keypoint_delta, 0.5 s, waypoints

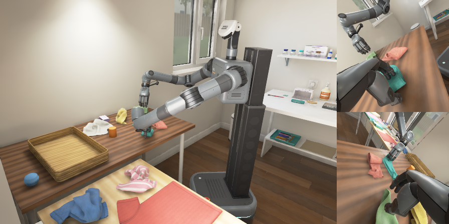R -166 538 1558, 0 100 -1, -16 -1 -99, 40, tips 17 18 124, 26 76 124, 6 75 125, -15 75 121. L -127 614 1217, 1 99 14, -15 14 -98, 51, tips 16 -13 123, 27 -80 125, 6 -80 125, -16 -80 121. Base. Camera 1378, 1 36 93, 100 -2 0

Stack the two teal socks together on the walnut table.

R500500500t500500500i500500500m500500500r500500500 L502500504502499521497501490t501491500i500508499m500508499r500510500 B500500500
